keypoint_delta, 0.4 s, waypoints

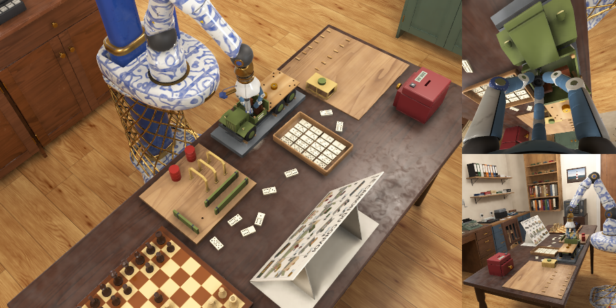R -9 1265 1146, 9 100 3, 12 -4 99, 18, tips 0 -17 146, 14 7 147, -15 9 147. Base. Camera 1398, -5 80 60, 100 6 0

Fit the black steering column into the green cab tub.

R500503500501499516498501486t500507497i494495497m505496497 B500500500
